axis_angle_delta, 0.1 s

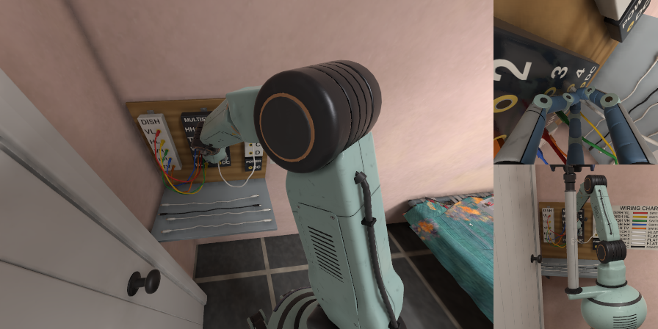R 598 61 1073, 57 -20 -79, -75 27 -61, 0, tips 0 -1 142, 9 3 146, -9 4 145. Base. Head -25 43. Camera 44 176 1544, 66 -31 -69, -42 -91 0

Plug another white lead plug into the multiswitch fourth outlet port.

position: 1.0 -0.3 -0.1; rotation: -0.20 -0.98 0.05 1.6; gripper: 3.6; thumb: 0.0 2.0 -1.5; index: -3.6 -1.9 -3.3; middle: 3.4 -1.9 -3.2
base: 0.0 0.0 0.0
